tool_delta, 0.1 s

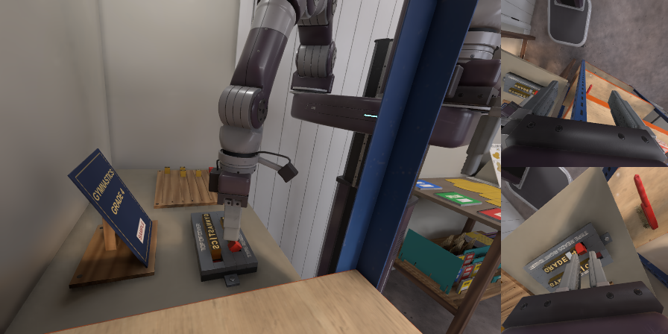R -9 245 371, 0 100 0, -5 0 -100, 19. L 262 56 321, 0 100 0, 60 0 -80, 94. Base. Camera 1166, 3 30 95, 99 -11 0

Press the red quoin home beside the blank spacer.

R505496501500500469500 L500500500500500500500 B500500500
